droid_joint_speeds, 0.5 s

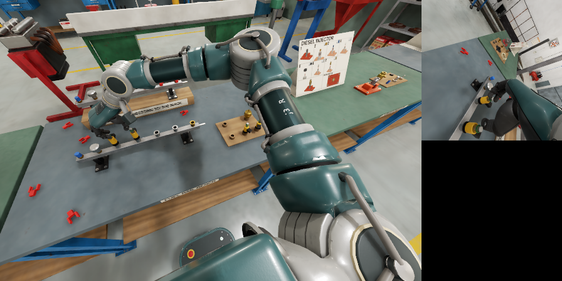R joints 103 15 -104 87 109 -40 -34, 554 164 168, 28 4 -96, -8 100 1, 46, tips 15 16 124, 25 78 125, 4 77 125, -10 41 61, -22 40 55. Torso joints 720. Base. Camera 123 -28 553, 55 -22 -80, -37 -93 0

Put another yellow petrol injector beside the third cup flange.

[0.23, 0.65, -0.32, 0.91, -1.58, 0.15, 2.22, 0.46, 0.000, 0.000, 0.000, -0.001, -0.003, 0.001, 0.002, 0.002, 0.001, 0.000, -0.002, 0.010, 0.000, 0.001, 0.006, 0.001, 0.000, 0.000, 0.000]
